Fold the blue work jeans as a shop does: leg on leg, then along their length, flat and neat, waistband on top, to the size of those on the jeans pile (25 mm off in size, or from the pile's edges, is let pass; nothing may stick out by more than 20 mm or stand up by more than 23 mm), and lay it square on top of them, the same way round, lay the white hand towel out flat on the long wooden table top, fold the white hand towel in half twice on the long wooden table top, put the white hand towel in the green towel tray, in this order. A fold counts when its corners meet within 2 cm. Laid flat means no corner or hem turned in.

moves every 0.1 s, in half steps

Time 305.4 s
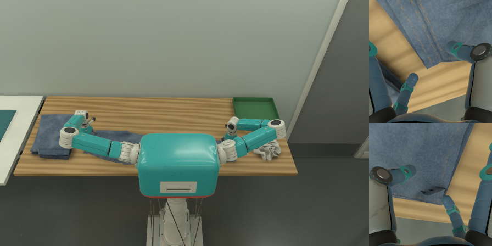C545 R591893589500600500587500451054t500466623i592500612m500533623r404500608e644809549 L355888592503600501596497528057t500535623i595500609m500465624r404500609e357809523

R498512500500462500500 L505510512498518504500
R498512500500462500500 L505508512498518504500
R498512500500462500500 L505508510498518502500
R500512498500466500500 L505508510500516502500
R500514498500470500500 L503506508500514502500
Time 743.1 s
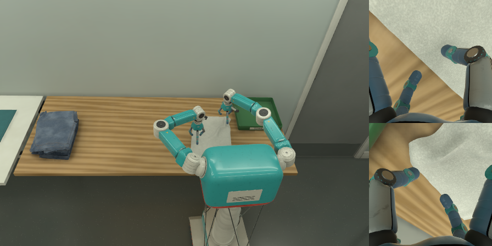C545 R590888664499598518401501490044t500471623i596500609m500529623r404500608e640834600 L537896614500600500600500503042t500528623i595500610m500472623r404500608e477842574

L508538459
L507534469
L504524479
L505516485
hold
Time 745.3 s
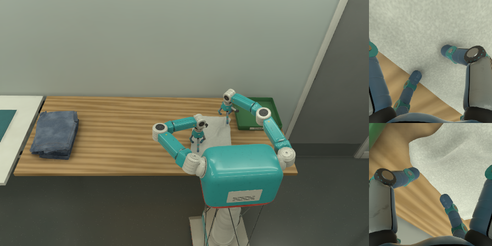C545 R590888664499598518401501490044t500471623i596500609m500529623r404500608e640834600 L538907606500600500600500503041t500528623i595500610m500473623r404500608e475847572

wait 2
L498498498
L494500497
L489500495
L487500493
L483500494
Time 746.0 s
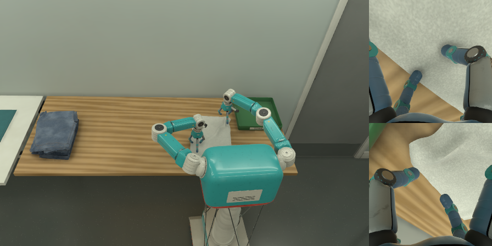C545 R590888664499598518401501490044t500471623i596500609m500529623r404500608e640834600 L537907606500600500600500503041t500528623i595500610m500473623r404500608e474847571

L483500494
L483500494m500498501
L481500492
L481500492m500497501
L481500492t500499499
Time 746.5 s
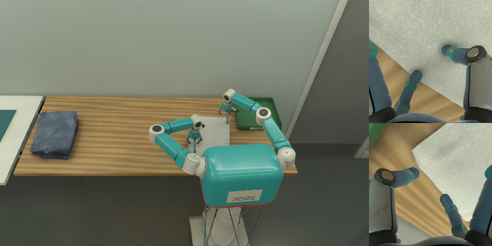C545 R590888663499598518401501490044t500471623i596500609m500529623r404500608e640834600 L532907605500600500600500503041t500528623i595500610m500473623r404500608e470847568

L481500494
L483500494
L483500492t500499500m500496501
L481500492
L481500494
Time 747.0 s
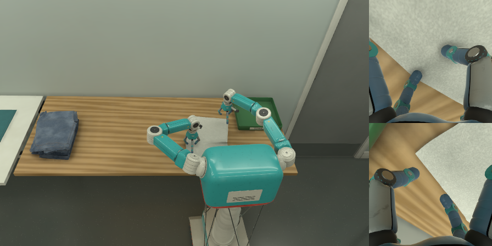C545 R590888663499598518401501490044t500471623i596500609m500529623r404500608e640834600 L528907603500600500600500503041t500528623i595500610m500473623r404500608e467846565

L481500494
L483500494
L483500492
L485500492m500496501
L487500493t500499501
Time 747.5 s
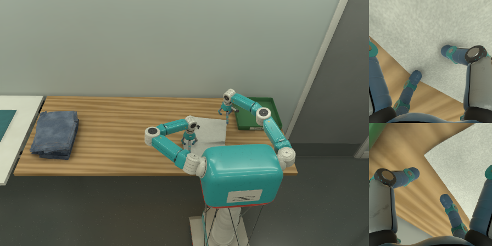C545 R590888663499598518401501490044t500471623i596500609m500529623r404500608e640834600 L524907602500600500600500503041t500528623i595500610m500473623r404500608e464845562

L492500497
hold
hold
R500496500500498498500t500505500m500496500 L498498498t500494499m500502500
R498496500500492498500t500512500m500488500 L498492496m500505500
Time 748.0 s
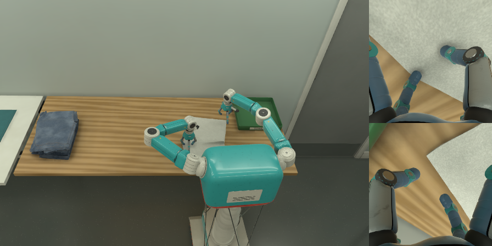C545 R590888664500598518401501489043t500473623i596500609m500528623r404500608e639834600 L523907602500600500600500503041t500526624i595500610m500472623r404500608e464845561

R498498498502486498500t500512500m500488500 L498484496
R500498498502482498500t500506500m500490500 L502476498t500498500m500505500
R502496500502478496500t500509496i499500501m500486494r502500501 L504470498t500488495i500500499m500517493r502500502
R500496498502472496500t500503500i500500499m500496500r500500499 L504470496t500478489i497500502m500530483r505500504
R498498498502470496500t500508496i499500500m500488494r501500501 L505474493502498500500t500503501i502500498m500498501r500500499
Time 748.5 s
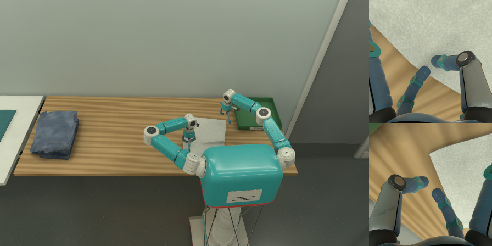C545 R590888664499598519405505468012t500487622i595500610m500512622r405500609e640834600 L523901601500600500600500503000t500507617i591500613m500495615r407500611e463843561

R500498498503468494500t500515491i497500502m500479486r502500502 L509480491t500511505i502500498r498500498
R500500498503466494500t500502499i502500498m500497499r499500500 L515484488500500496500i502500498r497500497
R500500498503464494500t500504498i502500499m500494497r503500503 L522488484i502500498
R500500498503462494500t500494504i505500496m500509506r499500499 L532488479500500496500i502500498
R500500498505462493500t500494504i503500497m500510506r499500499 L542488476502500496500
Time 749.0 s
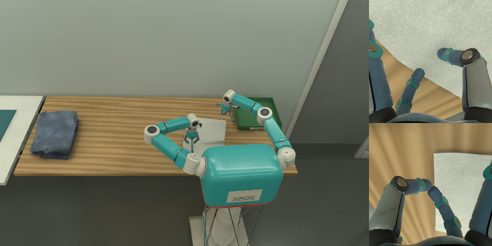C545 R590889664498598522421512439002t500491621i594500610m500506620r406500611e642834601 L529898597503600500600497504029t500522623i590500614m500479623r404500608e464841561

R500502498505462493500i503500497m500510505 L549490473501500494500
R500504496505464491500m500505502r497500497 L553490470i504500497
R500504498505464491500 L557490468500500496500
R500504498503462494500 L561492466500500496500
R500506498503462494500r497500497 L565494463499500494500i503500497
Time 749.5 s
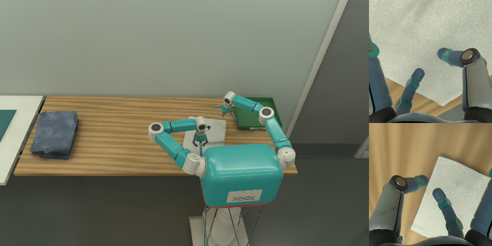C545 R589890664497597525445519419014t500487623i596500608m500513623r406500611e645834602 L542896590507600500600493504030t500522623i593500612m500478623r404500608e470843568

R500506498503464494500 L566492461i503500497
R500506498505464493500 L567492463502500496500i503500497
R500506498505464493500 L565494463501500494500
R502506498505462493500 L563496463e548500533
R500508498503462494500 L559496466500500496500
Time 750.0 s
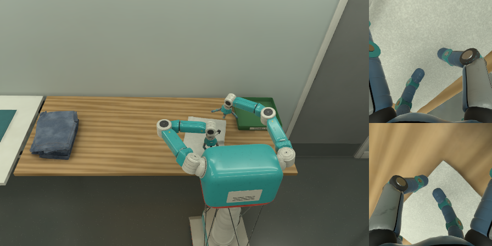C545 R589893664494596528481526405014t500487623i596500608m500513623r406500611e648835602 L561895579511599501599489503030t500522623i593500611m500478623r404500608e482844577

R500508498503464494500 L555496468500500496500
R500508498503466494500 L551498471499500494500
R500508498504478496500 L547500473
R502512498502492498500 L543506473
R502514498 L540514476
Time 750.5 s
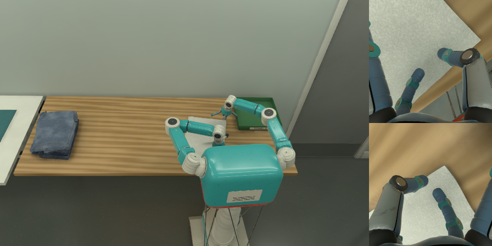C545 R589897664492596528502529404014t500487623i596500608m500513623r406500611e650836603 L574896571514599500599486503030t500522623i593500611m500478623r404500608e495845584

R500516498 L538520478
R500518498 L536524478
R502522498 L534526480
R502524498i498500502 L529524485
R504524498i494500506 L521518488
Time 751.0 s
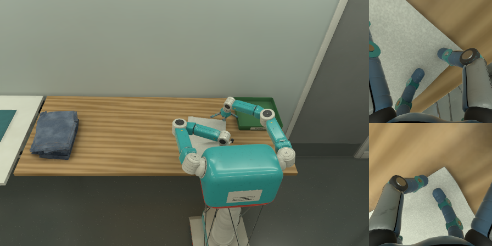C545 R589900664494595529503529404014t500487623i603500602m500513623r406500611e648838603 L583903566514599500599486503030t500522623i593500611m500478623r404500608e506850587

R506522499 L515512490
R504520500 L510508495
Ri491500510 L506502497
Ri489500511
Ri488500512
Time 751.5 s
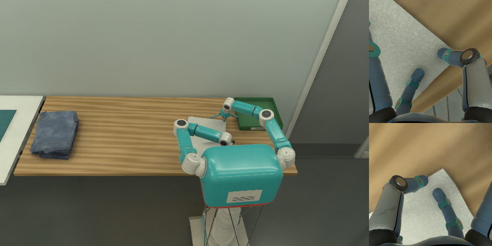C545 R589901664496596529503529404014t500487623i604500599m500513623r406500611e647839602 L584905565514599500599486503030t500522623i593500611m500478623r404500608e508852587

hold
Ri486500514 L500498500
Ri485500514
Ri483500515 L500498502
Ri483500516
Ri480500517 L500498502
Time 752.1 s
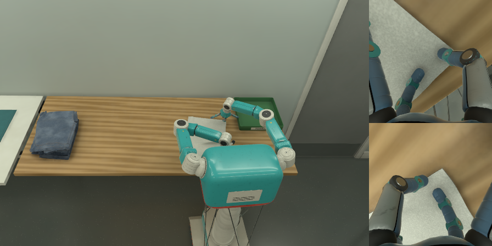C545 R589901664496596529503529404014t500487623i604500600m500513623r406500611e647839602 L584905565514599500599486503030t500522623i593500611m500478623r404500608e508852587

Ri479500518
Ri480500518
Ri477500519
R500510500
R500504500i475500520
R498500500i475500519
R496492500i474500519
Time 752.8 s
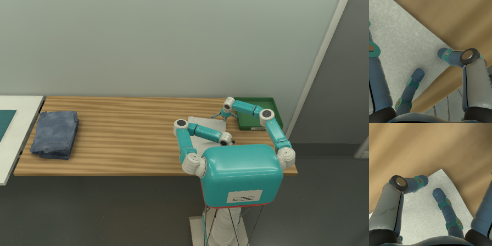C545 R590900664496596529503529404014t500487623i602500603m500513623r406500610e647838602 L584905566514599500599486503030t500522623i593500611m500478623r404500608e508852587

R488488499i472500519
R478482500i495500503
R470480497i510500494
R463486496i513500492 L500498498
R468492497i511500493
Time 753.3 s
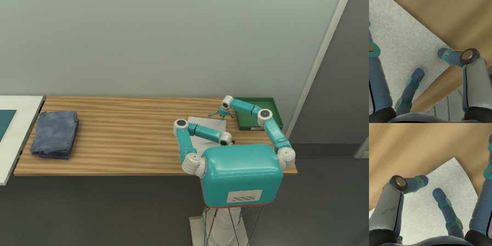C545 R583897664492596528501528404014t500487623i588500615m500513623r406500610e642838601 L584905566514599500599486503030t500522623i593500611m500478623r404500608e508852587

R476494499i508500494
R486494497
Ri502500498
Ri502500498
hold
hold
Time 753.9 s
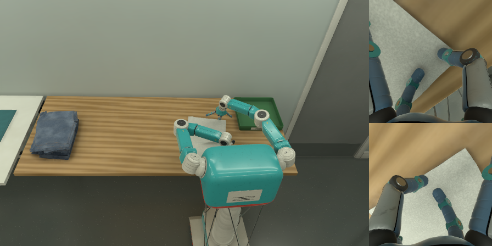C545 R580897663492596528501528404014t500487623i594500610m500513623r406500610e638839600 L584905566514599500599486503030t500522623i593500611m500478623r404500608e508852587

R502502496502494500500
R503508494504486498500
R507516491506476495500
R507520489508470495500
R509522487510468495500
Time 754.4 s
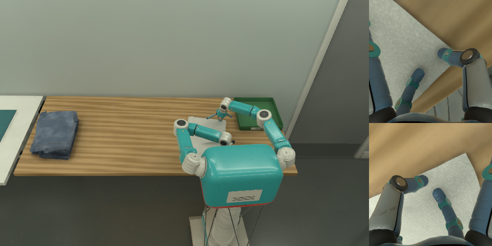C545 R581900662490595531517532407014t500487623i594500610m500513623r405500610e643839602 L584905566514599500599486503030t500522623i593500611m500478623r404500608e508852587

R509520487508470495500
R505514489506478497500
R503506494504486498500
R502502496502492498500
hold
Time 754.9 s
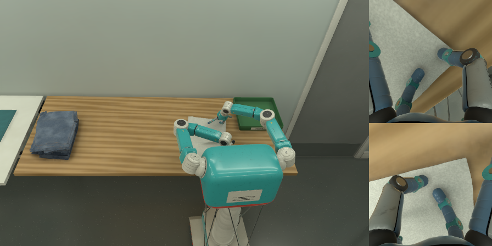C545 R582904660487593533535536413014t500487623i594500610m500513623r405500610e648840603 L584905566514599500599486503030t500522623i593500611m500478623r404500608e508852587

hold
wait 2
R500500498 L500500498
R500500500
R500502500 L502502498
hold
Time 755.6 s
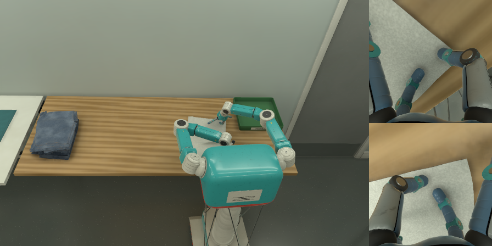C545 R582904661487593533535536413014t500487623i594500610m500513623r405500610e648841603 L584905566514599500599486503030t500522623i593500611m500478623r404500608e508852587

R500502500 L502502498
hold
R498502500 L500500500
L500500500
L500502498
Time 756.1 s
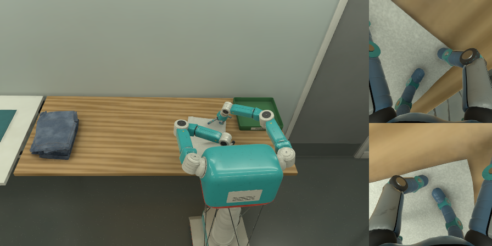C545 R582905661487593533535536413012t500487623i594500610m500512622r405500610e647841603 L584906566514599500599486503030t500522623i593500611m500479623r404500608e508853587

R500500498m500502501 L500502498
hold
R500500500m500503502
Rm500504502
Lm500499501
hold
Rm500505502
hold
R498500502m500506503 L500500498
R494500505502498502500 L500500496m500498501
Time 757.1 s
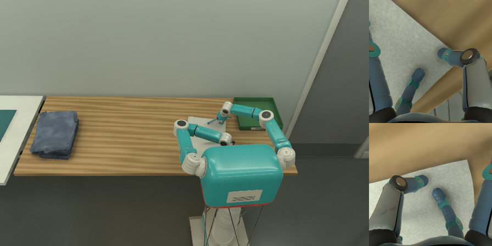C545 R581905661487593533535536413013t500487623i595500610m500513623r405500610e647841603 L584907566514599500599486503029t500522623i593500611m500479623r404500608e508853587

R493500507 L497500494
R491500507 L497502492
R487500509502496500500 L495502490
R485498512m500505502 L495500490
R487496511502496502500m500505502 L495500490m500496502
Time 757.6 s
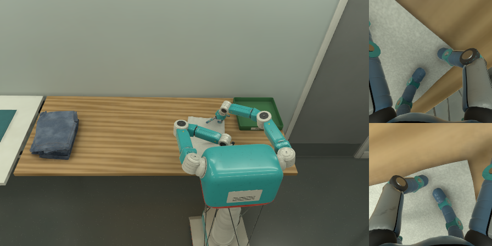C545 R578905664485593534537537415014t500487623i595500610m500514623r405500610e643843602 L584907564514599500599486503028t500522623i593500611m500480622r404500608e508853587

R487496511502496502500m500505502 L493500489m500495502
R487496511502496502500 L493502489
R485496512 L495502488
R485496514502498502500 L495500488500500500500m500494503
R487496511504496502500m500501501 L495500488m500493503
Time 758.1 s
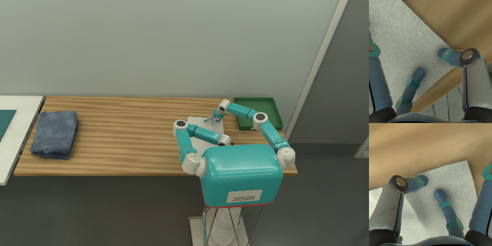C545 R575904667483592535539539416017t500487623i595500610m500516624r405500610e638844600 L582907562514599500599486503028t500522623i593500611m500481622r404500608e507854587

R487496511 L495502490
R489494511502498500500m500499500 L495502490m500492503
R489496507502498500500 L495502490
R492496505502498502500m500499499 L495502492
R496498504502498502500m500499499 L497500494m500491503
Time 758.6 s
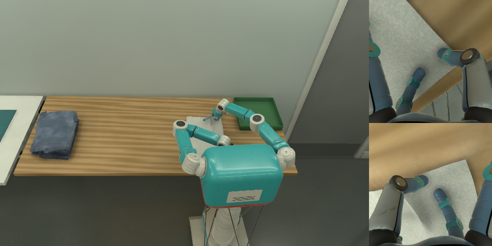C545 R573904670482591536541541418016t500487623i595500610m500515624r405500610e632846598 L581907560514599500599486503028t500522623i593500611m500480623r404500608e507854587

R496498502m500499499
Rm500499499 Lm500490503
hold
Rm500499500
hold
Lm500490502
R500498500
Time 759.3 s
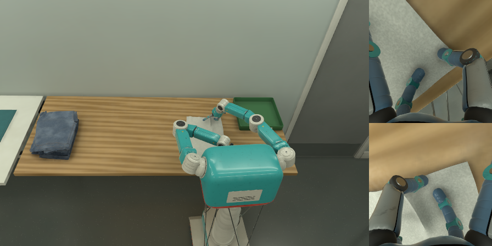C545 R572904670481591537541541419014t500487623i595500610m500514623r405500610e631847598 L581907560514599500599486504029t500522623i593500611m500479623r404500608e507854587

hold
R500500500
R500500500
R500502500 Lm500492503
R498502500
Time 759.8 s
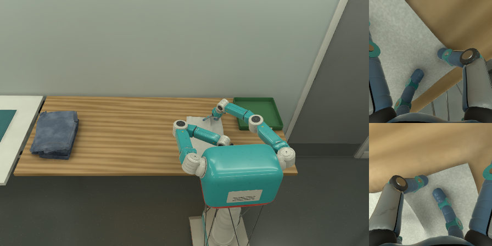C545 R572905671481591537541541418014t500487623i595500610m500513623r405500610e630847597 L581907560514599500599486504031t500522623i593500611m500477623r404500608e507854587

R500502500
R502502500 Lm500493503
R506500499 L502500498
R510500499m500502501 L504500498
R516502500m500503501 L506500497
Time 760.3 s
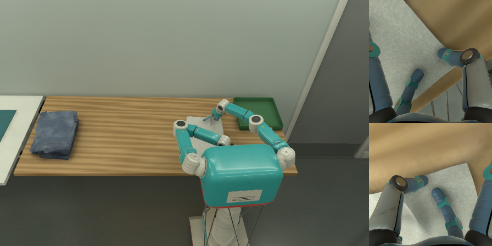C545 R573905671481591537541541419011t500487623i595500610m500511622r405500610e631847598 L582906560514599500599486503032t500522623i593500611m500476624r404500608e507854587

R520502500m500504502 L506502497
R520502500m500505502 L508502497m500496502
R518502502m500506503 L508500497
R516502502m500507503 L508500497m500499501
R514504501 L508500497m500501501
